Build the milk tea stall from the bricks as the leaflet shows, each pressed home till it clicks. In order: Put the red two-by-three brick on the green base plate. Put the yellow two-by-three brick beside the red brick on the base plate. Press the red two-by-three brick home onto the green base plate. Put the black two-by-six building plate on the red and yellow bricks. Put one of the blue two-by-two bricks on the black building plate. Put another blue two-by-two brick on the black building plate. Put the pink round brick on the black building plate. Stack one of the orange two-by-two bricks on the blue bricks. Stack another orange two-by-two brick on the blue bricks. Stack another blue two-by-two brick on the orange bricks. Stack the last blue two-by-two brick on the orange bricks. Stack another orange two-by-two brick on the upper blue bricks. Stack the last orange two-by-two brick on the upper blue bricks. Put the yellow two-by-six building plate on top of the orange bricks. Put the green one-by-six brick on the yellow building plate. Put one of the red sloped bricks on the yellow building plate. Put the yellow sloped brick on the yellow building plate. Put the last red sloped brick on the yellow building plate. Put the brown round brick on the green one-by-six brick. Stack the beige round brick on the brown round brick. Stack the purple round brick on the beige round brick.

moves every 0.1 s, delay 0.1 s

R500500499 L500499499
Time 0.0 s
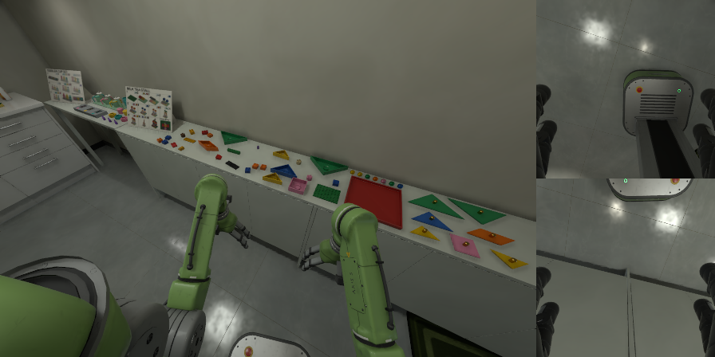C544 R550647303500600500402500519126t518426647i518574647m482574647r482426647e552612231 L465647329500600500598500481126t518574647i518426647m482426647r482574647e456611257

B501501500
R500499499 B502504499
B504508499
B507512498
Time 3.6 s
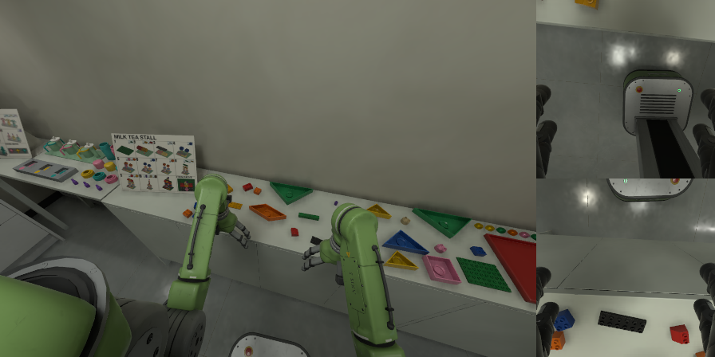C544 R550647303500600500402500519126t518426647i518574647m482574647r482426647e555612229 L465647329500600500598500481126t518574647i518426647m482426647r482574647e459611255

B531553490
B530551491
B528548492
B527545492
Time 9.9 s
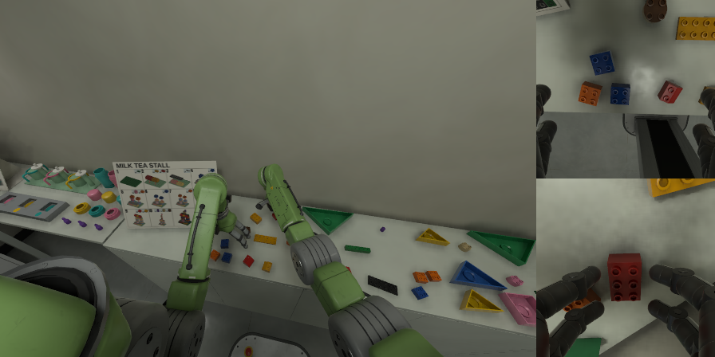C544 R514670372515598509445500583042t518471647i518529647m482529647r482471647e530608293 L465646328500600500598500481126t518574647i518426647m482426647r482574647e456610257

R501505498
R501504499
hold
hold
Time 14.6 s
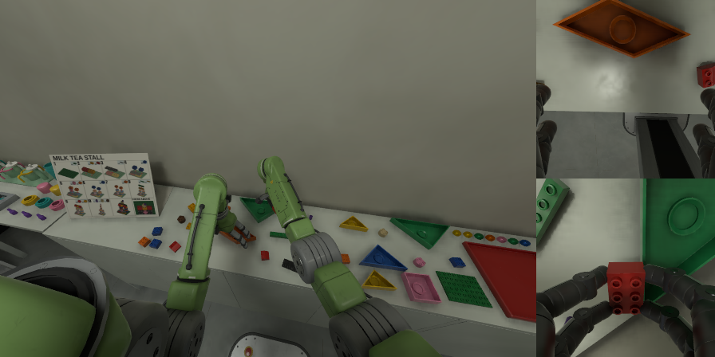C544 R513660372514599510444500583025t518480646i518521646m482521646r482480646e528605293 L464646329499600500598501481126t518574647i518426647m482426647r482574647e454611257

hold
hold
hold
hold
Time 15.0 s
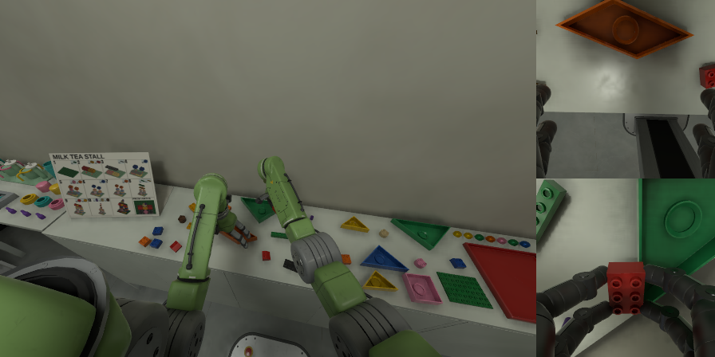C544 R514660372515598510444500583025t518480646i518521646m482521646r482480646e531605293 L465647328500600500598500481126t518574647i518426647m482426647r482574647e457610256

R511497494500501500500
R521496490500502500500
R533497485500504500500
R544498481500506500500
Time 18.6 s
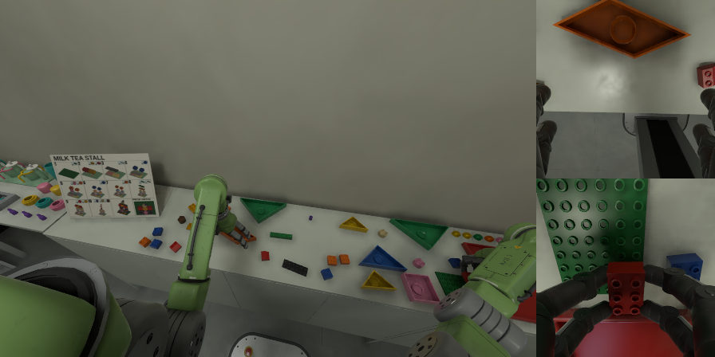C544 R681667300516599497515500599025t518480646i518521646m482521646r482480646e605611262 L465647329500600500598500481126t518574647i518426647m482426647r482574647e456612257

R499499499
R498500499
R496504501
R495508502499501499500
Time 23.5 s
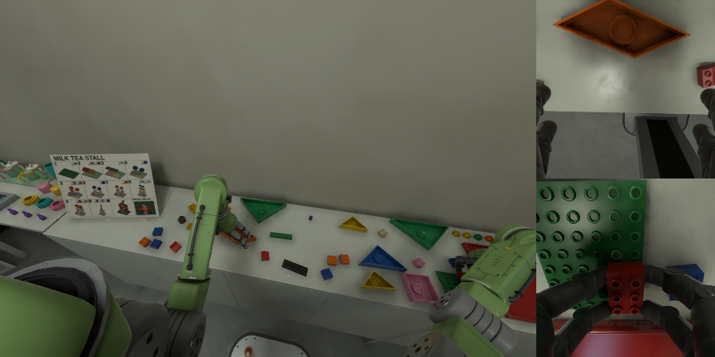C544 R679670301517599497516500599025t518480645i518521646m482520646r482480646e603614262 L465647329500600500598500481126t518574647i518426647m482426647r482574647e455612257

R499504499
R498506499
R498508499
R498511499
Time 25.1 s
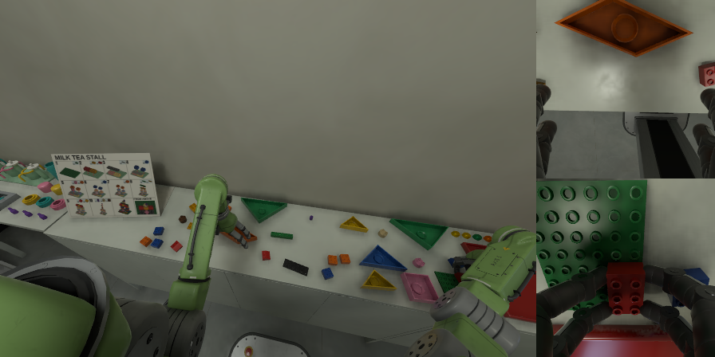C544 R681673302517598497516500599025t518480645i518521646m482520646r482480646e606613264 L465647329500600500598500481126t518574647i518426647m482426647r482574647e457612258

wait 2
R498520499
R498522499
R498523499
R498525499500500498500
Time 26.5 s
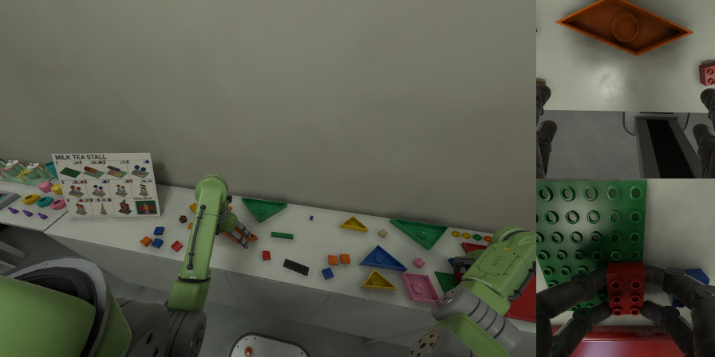C544 R682673302517598497516500599025t518480644i518521646m482521645r482480645e607613264 L466647329500600500598500481126t518574647i518426647m482426647r482574647e458612259

hold
R498526498502500499500
R497527498504500498500
R497528498504500497500
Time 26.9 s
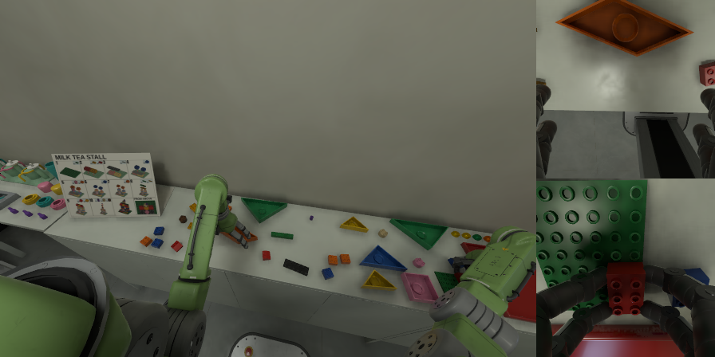C544 R682673302518598498516499599025t518480644i518521646m482521645r482480645e607614264 L466647329500600500598500481126t518574647i518426647m482426647r482574647e458612259

R497528498504500498500
hold
R498528499
R498528500500501501500
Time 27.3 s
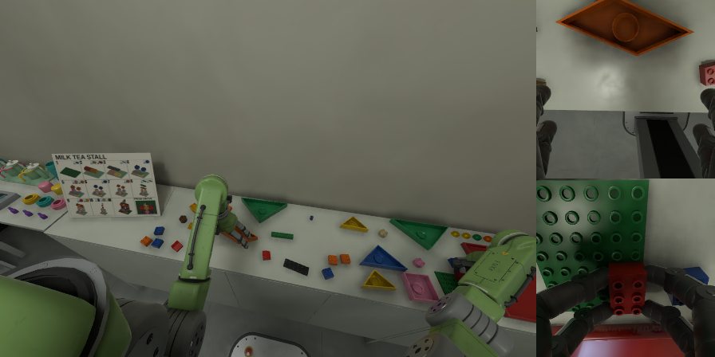C544 R682673302520598501515496599024t518482643i518522646m482522646r482481645e605616262 L466647329500600500598500481126t518574647i518426647m482426647r482574647e458612259

R498528500498501502500
R498528500498500502500
R498528500498500502500
hold
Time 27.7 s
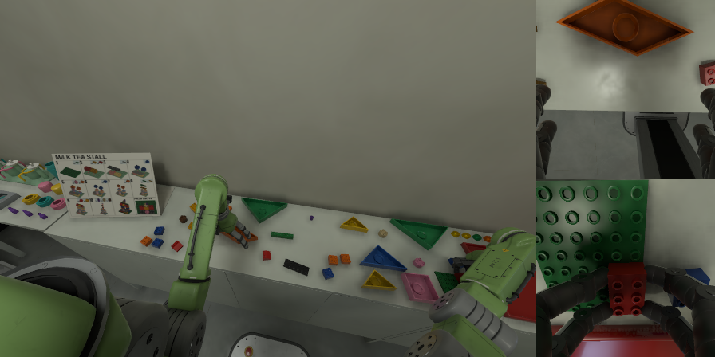C544 R682673302518598498516499599024t518481643i518522646m482521646r482481645e607614264 L466647329500600500598500481126t518574647i518426647m482426647r482574647e458612259

hold
R498521499
R498514499
R498507499
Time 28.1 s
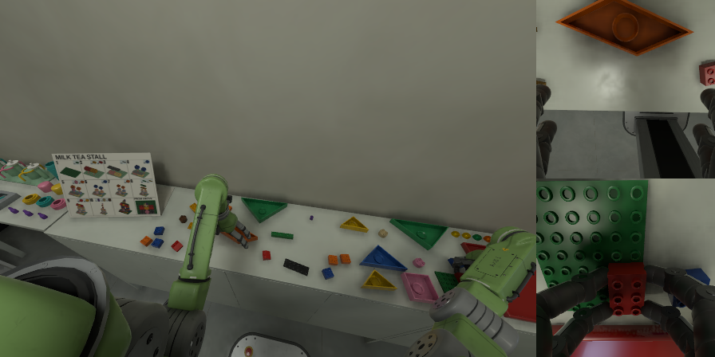C544 R682673302518598497516500599024t518481643i518522646m482521646r482480645e606614264 L466647329500600500598500481126t518574647i518426647m482426647r482574647e458612259

R498501499
R498500500
hold
hold
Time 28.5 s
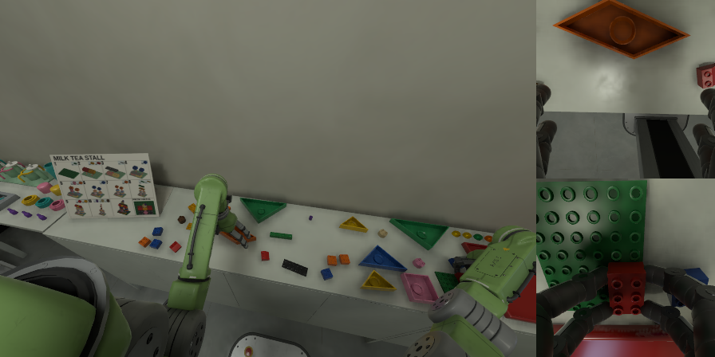C544 R679672301517599497516501599025t518481644i518522646m482521646r482480645e603614262 L465647329500600500598500481126t518574647i518426647m482426647r482574647e455611257

hold
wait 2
R499504498
R498507498
R498511498
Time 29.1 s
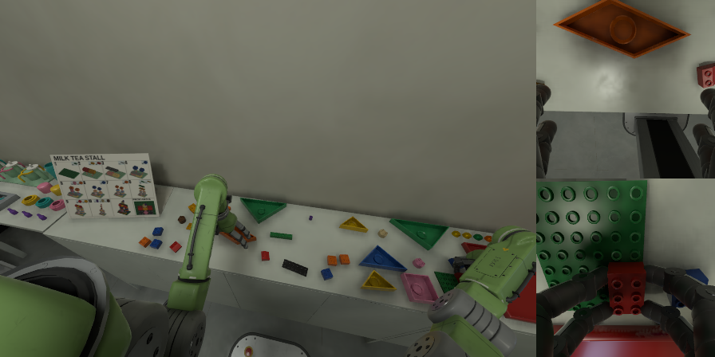C544 R680672301517598497516500599025t518481644i518522646m482521646r482480645e603614262 L465647329500600500598500481126t518574647i518426647m482426647r482574647e456612257

R498514497
R498518497
R498521496
R497523496
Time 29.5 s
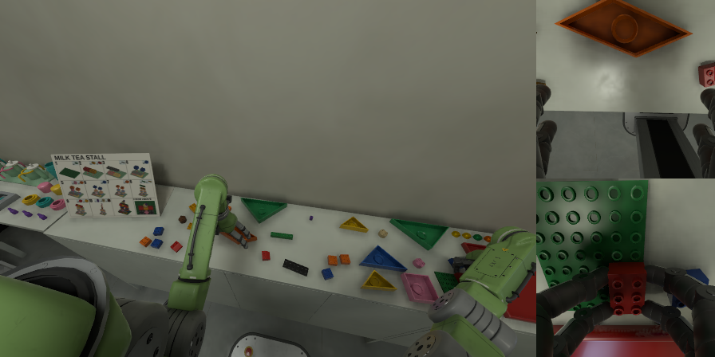C544 R681673302518598497516500599025t518481644i518522646m482522646r482481645e605614263 L465647329500600500598500481126t518574647i518426647m482426647r482574647e457612258

R497525495
hold
hold
R497527495
R497529495
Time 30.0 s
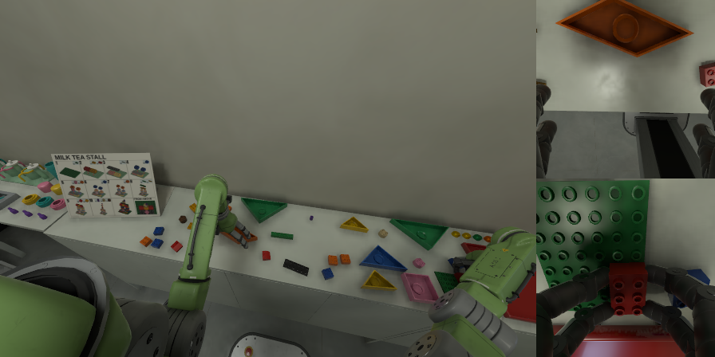C544 R681673302518598497516500599025t518482643i518523646m482522646r482481645e606614263 L466647329500600500598500481126t518574647i518426647m482426647r482574647e458612258

R497531494
R496533494
R496534494
hold
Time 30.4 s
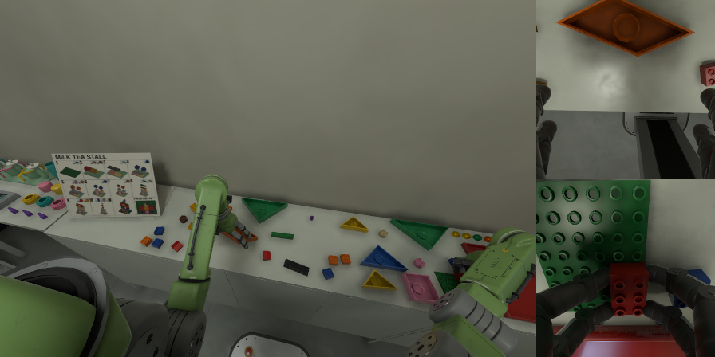C544 R682673302519598498515499599025t518483643i518523646m482523646r482482645e607614263 L466647329500600500598500481126t518574647i518426647m482426647r482574647e458612258

R504504501500500501500
hold
hold
hold
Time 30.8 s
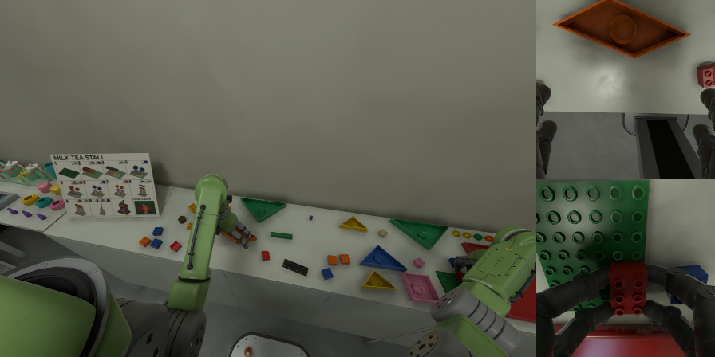C544 R681672301517599498515500599025t519482644i518523646m482523646r482482645e605613262 L465647329500600500598500481126t518574647i518426647m482426647r482574647e456612257

hold
R499505498500500499500t500518493i500469487m500470487r500526488 L493502505500505500500t500497500i500503500m500503500r500497500
Rt500506498i500489497m500489497r500510497 L487504513500512500500t500492500i500509500m500509500r500491500
Rt500499500i500500501m500500501r500499500 L480506520500521500500t500488500i500512500m500512500r500488500
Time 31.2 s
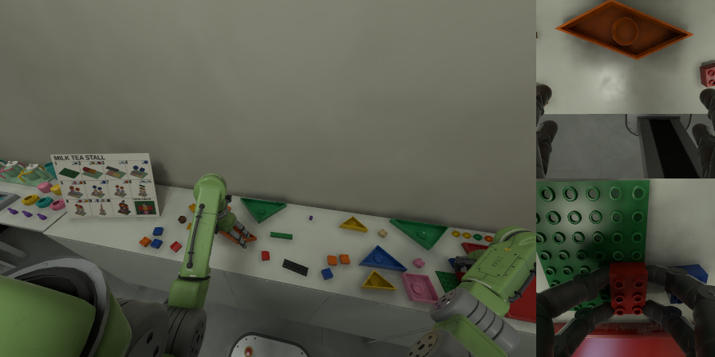C544 R681672302518598498515500599025t518482644i518523646m482523646r482482645e605614263 L463648331500600500597500476126t518572647i518428647m482428647r482572647e456612259

R498504499t500499500i500501500m500501500r500499500 L474508525500529500500t500489500i500511500m500511500r500489500
R498501499t500498500i500501500m500501500r500499500 L470509530500535500500t500492500i500511500m500511500r500489500
R499497498t500497500i500502499m500502499r500499499 L467510533501538501500t500494500i500511500m500511500r500489500e492505531
R499490499t500494501i500504499m500504499r500494500 L465510534501539501500t500495500i500511500m500511500r500489500e490502530
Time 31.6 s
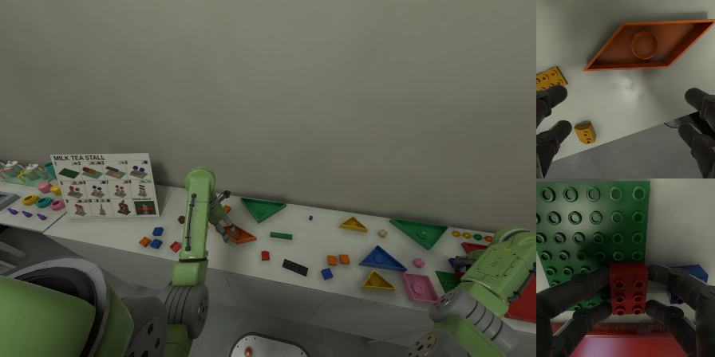C544 R681672301518598498515500599030t518480644i518526647m482525646r482479645e604614262 L452651342500600499577499437101t518559647i518442647m482442647r482558647e454615269

R498482498500501500500t500492502i500504500m500505500r500491501 L464510534501539500500t500495500i500511500m500511500r500489500e489501531
R491475494501501506500m500503500 L464509534501540500500t500493500i500511500m500511500r500489500e487500533
R485473490502500512500r500496501 L464509534502540500500t500492500i500511500m500511500r500489500e486499533
R486477490502500512500t500498501m500500501 L464510534502540500500t500491500i500512500m500512500r500488500e485498532
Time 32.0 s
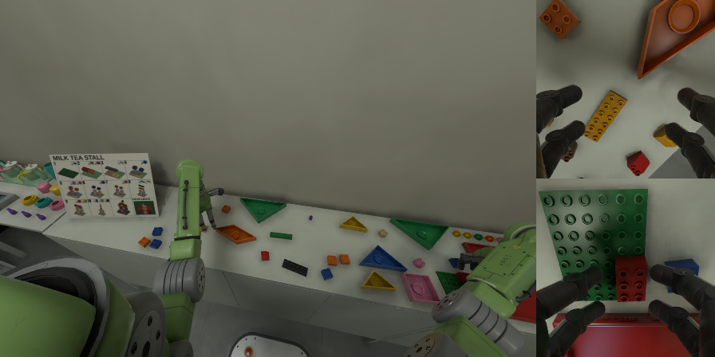C544 R678665300512599498516500599041t518472646i518530647m482529646r482471646e604613261 L438655357500600498530498405081t518552647i518455647m482455647r482545647e450615283

R490484492501500509500 L465511534502540501500t500491500i500512500m500512500r500488500
R494491495501500506500 L465510534502540501500t500491500i500511500m500511500r500489500
L465510534501539501500t500492500i500505500m500505500r500495500
R499499499 L468509531501536500500t500489500i500504500m500504500r500496500
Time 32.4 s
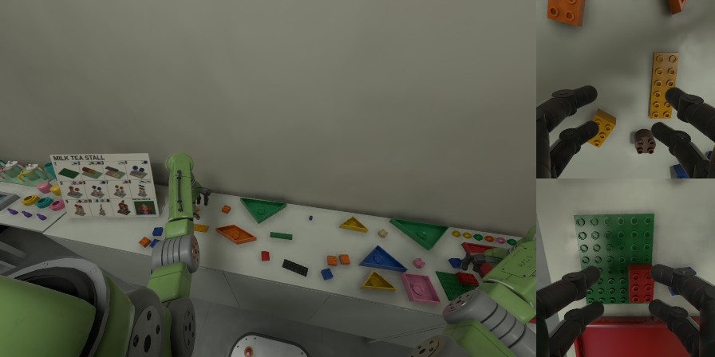C544 R675659297501600501516499599043t518471647i518530647m482529647r482471646e607608260 L423660372500600499472499404057t518541647i518468647m482468647r482532647e442613297

Rr500499500 L473508527502531500500t500498499i500505499m500505499r500495499
L478506520502525501500t500489498i500519495m500519495r500481495
L483504515502519501500t500496500i500501500m500501500r500499500
L488502510502512501500
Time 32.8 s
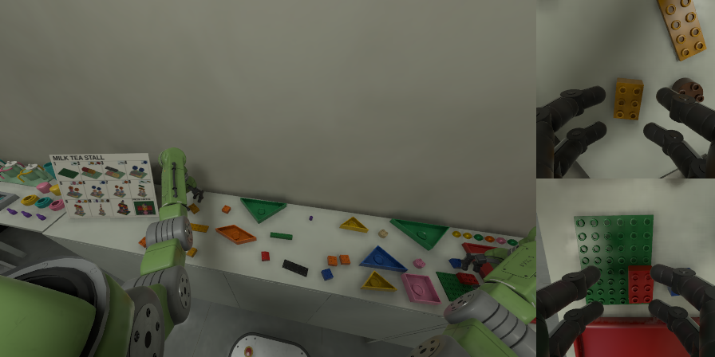C544 R675659297501600500516499599043t518471647i518530647m482529647r482470646e607608259 L413663382500600499435499424037t518532646i518479645m482479645r482521645e436609308

L493502507501506501500t500499501i500491502m500491502r500509502
L497502503
Lt500499500r500502500
L500500499501500500500
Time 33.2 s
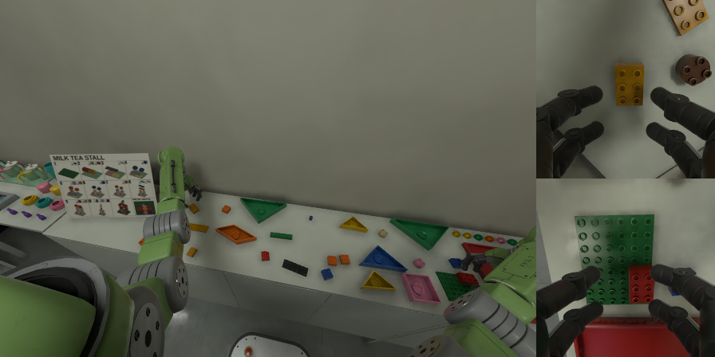C544 R675659297501600501516499599043t518471647i518530647m482529647r482470646e607608260 L410664385499600499429499429042t518529647i518472647m482472647r482528647e434607312

hold
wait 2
L499500498
R500500499
L499499498
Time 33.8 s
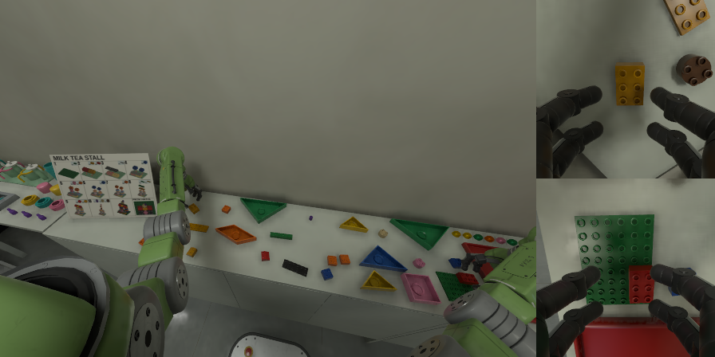C544 R675659297501600500516499599043t518471647i518530647m482529647r482470646e607608260 L410664385499600500429500429042t518529647i518471647m482471647r482529647e434607312

hold
hold
hold
L501504496500499500500
L503507493
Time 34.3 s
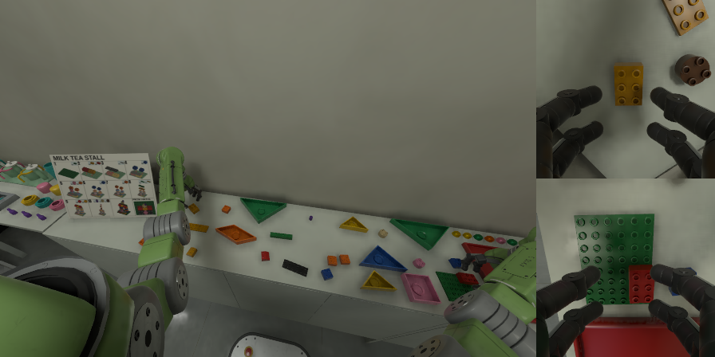C544 R675659297501600501516499599043t518471647i518530647m482529647r482470646e607608260 L410664385499600500429500429042t518529647i518471647m482471647r482529647e434607311

L504509492500498499500
R499499498 L504509492500498499500
L502511495
R499499499 L501513497
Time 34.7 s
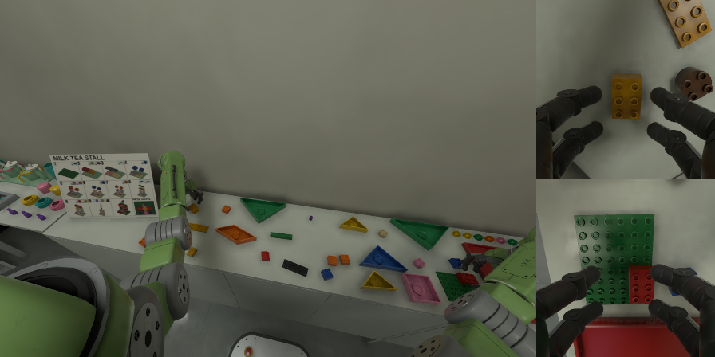C544 R675659297501600500516499599043t518471647i518530647m482529647r482470646e607608260 L411667382500600500431500428042t518529647i518471647m482471647r482529647e435610309

L500512499
L499509500
L499506499
L499503499
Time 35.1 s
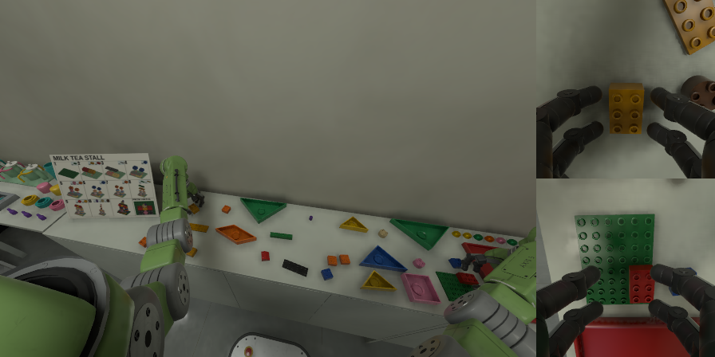C544 R675659297501600500516499599043t518471647i518530647m482529647r482470646e607608260 L411673382500600500431500428042t518529647i518471647m482471647r482529647e435612309

L500502498
hold
hold
hold
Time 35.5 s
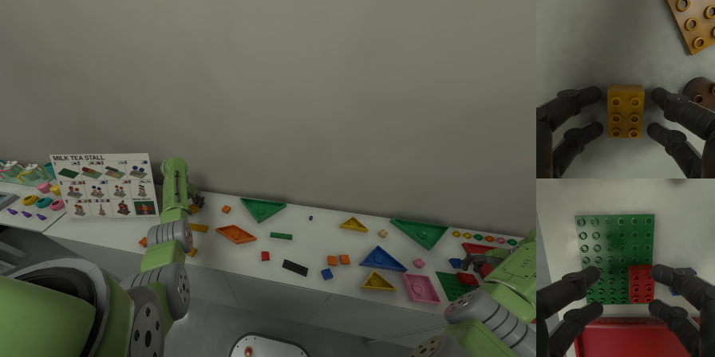C544 R675659297501600501516499599043t518471647i518530647m482529647r482470646e607608260 L411674382500600500431500428042t518529647i518471647m482471647r482529647e435612308

Lt500494500i500505500m500505500r500495500
Lt500489500i500511500m500511500r500489500
Lt500488500i500512500m500512500r500488500
Lt500495500i500508500m500508500r500492500
Lt500490496i500515495m500514495r500486495
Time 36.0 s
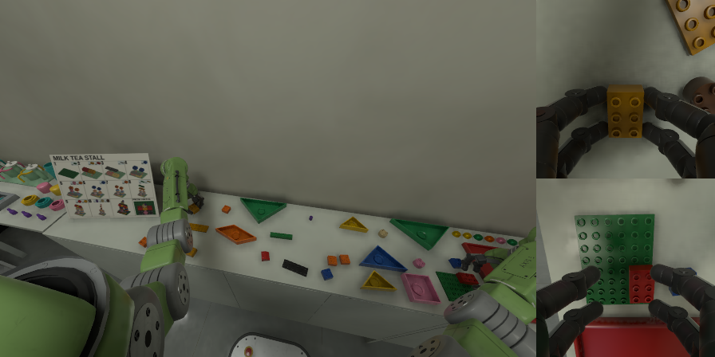C544 R675659297501600500516499599043t518471647i518530647m482529647r482470646e607608260 L411674382500600500431500428028t518521648i518477647m482478647r482522647e435612308

Lt500480490i500529486m500528486r500472486
Lt500472485i500539477m500538478r500462478
Li500538478r500463479
L499497499i500537479m500536480r500464480
L499495499t500474487i500537480
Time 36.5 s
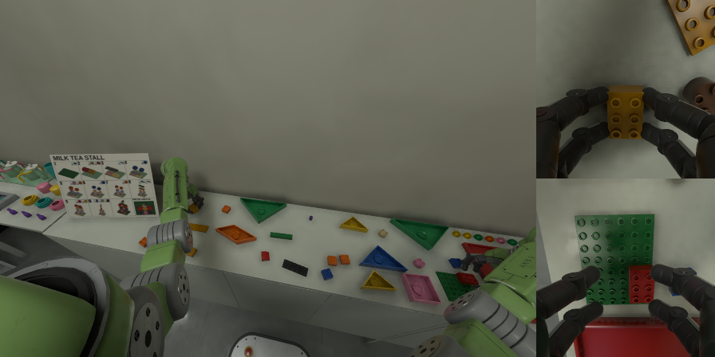C544 R675659297501600500516499599043t518471647i518530647m482529647r482470646e607608260 L411674382500600500431500428025t518520646i518479646m482480646r482520646e435612308

L500491499
L500486499
L500481499
L499477499
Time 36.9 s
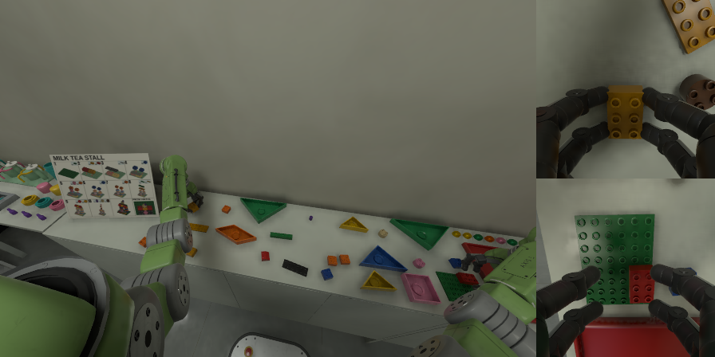C544 R675659297501600500516499599043t518471647i518530647m482529647r482470646e607608260 L411670382500600500431500428025t518520646i518479646m482479646r482520646e435612308

L499478499
Re500498501 L499483499e499496504
L500490499
L499495499
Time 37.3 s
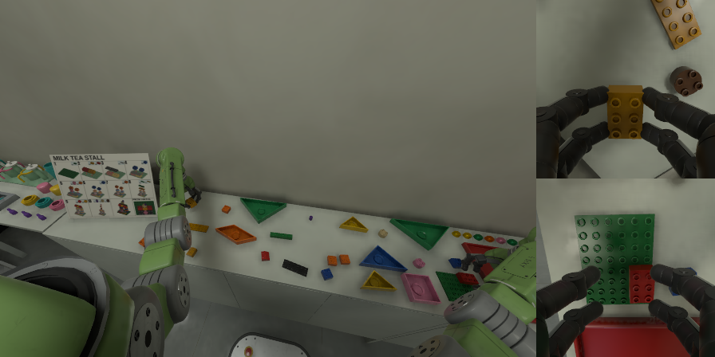C544 R675659297501600501516499599043t518471647i518530647m482529647r482470646e607607260 L411662382500600500431500428025t518520646i518479646m482479646r482520646e435609309

hold
hold
hold
B500499500
B500495500
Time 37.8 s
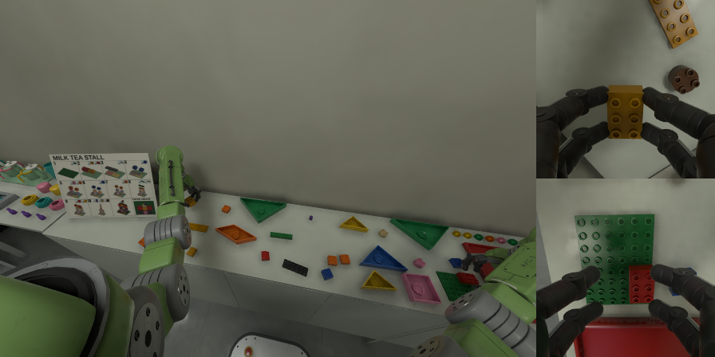C544 R675659297501600500516499599043t518471647i518530647m482529647r482470646e607607260 L411660382500600500431500428025t518520646i518479646m482479646r482520646e435609309

B500489500
B500483500
L503498498 B500477500
B500471500
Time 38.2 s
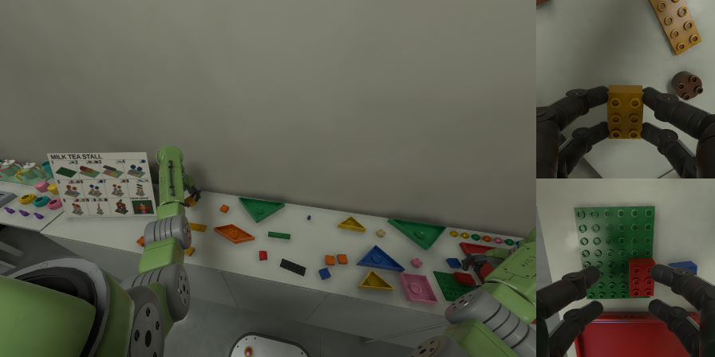C544 R675658297501600500516499599043t518471647i518530647m482529647r482470646e609607259 L412661382501600500431500428025t518520646i518479646m482479646r482520646e436609309

B501466500
B501461500
B500457500
B500452500
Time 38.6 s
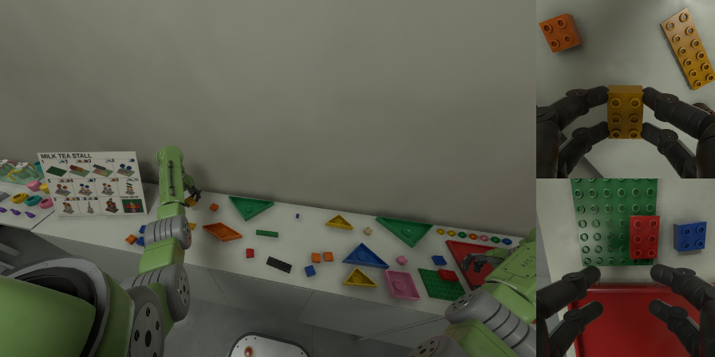C544 R675659297501600501516499599043t518471647i518530647m482529647r482470646e608607260 L412660382500600500431500428025t518520646i518479646m482479646r482520646e435609309

B500448500
B501444500
B501441499
B501438499
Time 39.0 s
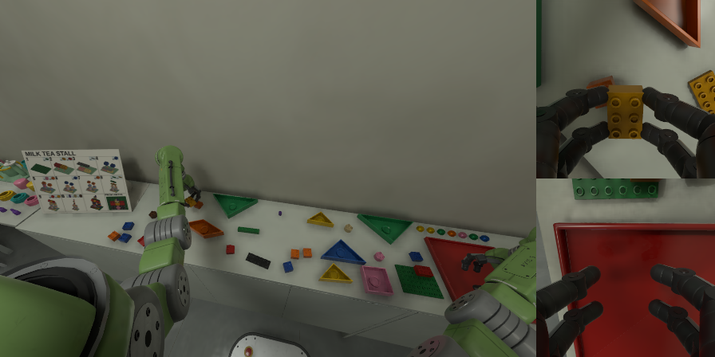C544 R675659297501600501516499599043t518471647i518530647m482529647r482470646e608607260 L412661382500600500431500428025t518520646i518479646m482479646r482520646e435609309

B500436500
B500435500
B500433500
B501433500
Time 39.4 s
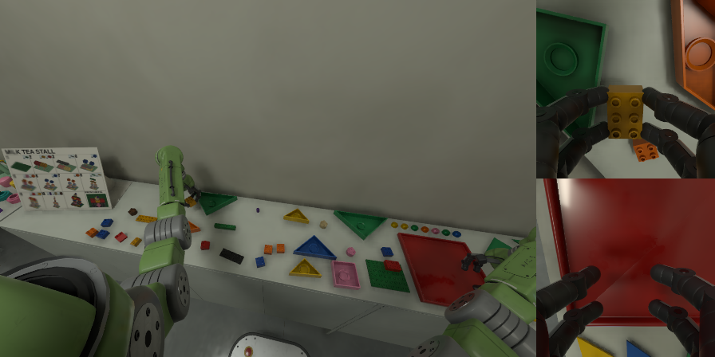C544 R675659297501600500516499599043t518471647i518530647m482529647r482470646e607607259 L411661382500600500431500428025t518520646i518479646m482479646r482520646e435609309

B501433500
B501433499
B500433499
B500435500
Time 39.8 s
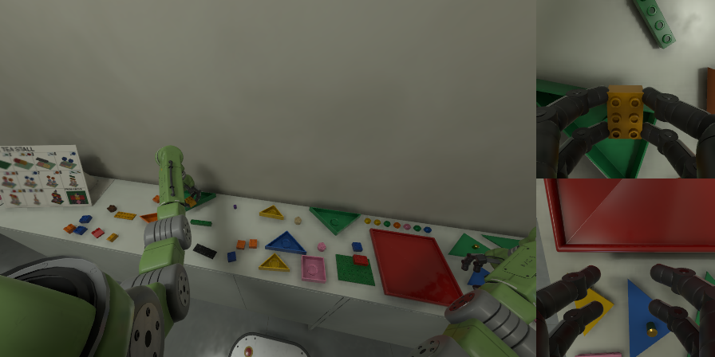C544 R675659297501600500516499599043t518471647i518530647m482529647r482470646e607607260 L411660382500600500431500428025t518520646i518479646m482479646r482520646e435609309

B501437500
B501439500
B500443500
B500446500
